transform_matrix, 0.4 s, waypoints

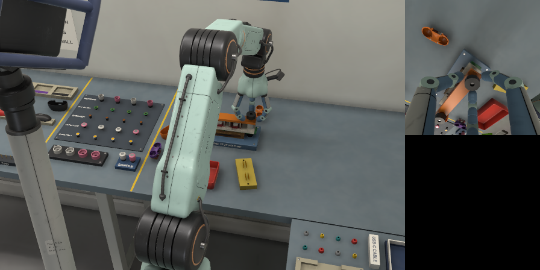R 494 -267 103, 0 0 -100, -97 23 0, 39, tips 0 -27 146, 24 14 146, -24 14 146. Base. Camera -628 -8 1002, 76 -7 -65, -12 -99 -2
matrix: -0.231 -0.973 -0.001 0.494 -0.973 0.231 0.002 -0.267 -0.001 0.002 -1.000 0.103; gripper: 0.039; thumb: 0.000 -0.027 0.146; index: 0.024 0.014 0.146; middle: -0.024 0.014 0.146
base: 0.000 0.000 0.000

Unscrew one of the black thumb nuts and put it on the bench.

matrix: -0.099 -0.995 -0.002 0.494 -0.995 0.099 0.002 -0.267 -0.001 0.002 -1.000 0.103; gripper: 0.028; thumb: 0.000 -0.021 0.146; index: 0.018 0.011 0.146; middle: -0.018 0.011 0.146
